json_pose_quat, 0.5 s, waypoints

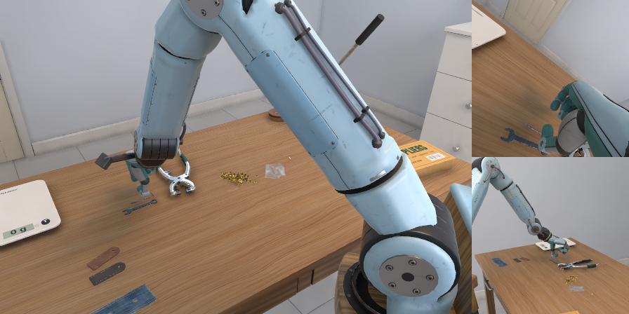R 800 -337 32, 10 -11 -99, 66 -73 15, 15, tips 16 25 106, 17 68 108, 6 44 74, -10 41 66, -22 39 60. Camera 395 399 581, 18 -85 -50, -98 -21 0
{"arm": {"position": [0.800, -0.337, 0.032], "rotation": [0.069, 0.931, 0.358, 0.027], "gripper": 0.015, "thumb": [0.016, 0.025, 0.106], "index": [0.017, 0.068, 0.108], "middle": [0.006, 0.044, 0.074], "ring": [-0.010, 0.041, 0.066], "little": [-0.022, 0.039, 0.060]}}

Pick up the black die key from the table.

{"arm": {"position": [0.784, -0.341, 0.025], "rotation": [0.036, 0.933, 0.359, 0.014], "gripper": 0.008, "thumb": [0.017, 0.029, 0.106], "index": [0.019, 0.058, 0.107], "middle": [0.006, 0.044, 0.072], "ring": [-0.010, 0.041, 0.065], "little": [-0.021, 0.040, 0.058]}}
